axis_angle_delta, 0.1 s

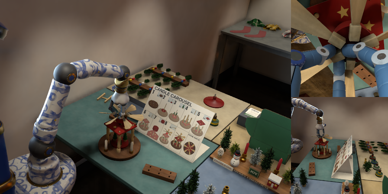R 501 -46 967, -3 1 -100, 58 -81 -2, 12, tips 0 -15 146, 13 6 145, -13 7 146. Base. Camera -565 -992 1937, 69 51 -51, 63 -77 9

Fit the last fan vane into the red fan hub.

position: 0.0 0.0 -0.1; rotation: 0.82 0.55 0.12 0.1; gripper: 0.0; thumb: 0.0 0.2 -0.1; index: -0.1 0.0 0.0; middle: 0.1 -0.2 -0.1
base: 0.0 0.0 0.0
